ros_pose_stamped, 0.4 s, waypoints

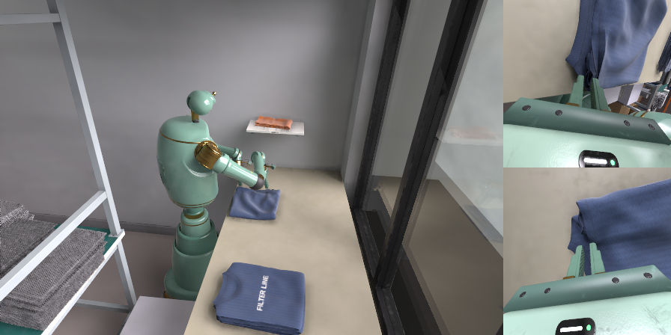R 485 -35 853, 24 -18 -95, -53 -85 3, 12. L 341 73 844, -9 -64 -76, -46 -65 61, 14. Base. Camera -289 -1525 1877, 36 81 -47, 91 -40 1
right_pose: {position: {x: 0.4845, y: -0.0352, z: 0.8534}, orientation: {x: 0.951, y: -0.271, z: 0.141, w: 0.054}}
right_gripper: {position: 0.0121}
left_pose: {position: {x: 0.3414, y: 0.0726, z: 0.8438}, orientation: {x: 0.907, y: -0.239, z: 0.039, w: 0.344}}
left_gripper: {position: 0.0142}
base: {forward: 0.0000, left: 0.0000, turn_left: 0.000}

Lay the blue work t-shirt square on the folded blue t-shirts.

right_pose: {position: {x: 0.4875, y: -0.0329, z: 0.8611}, orientation: {x: 0.950, y: -0.271, z: 0.142, w: 0.054}}
left_pose: {position: {x: 0.3454, y: 0.0806, z: 0.8473}, orientation: {x: 0.907, y: -0.239, z: 0.039, w: 0.345}}
base: {forward: 0.0001, left: 0.0000, turn_left: 0.000}
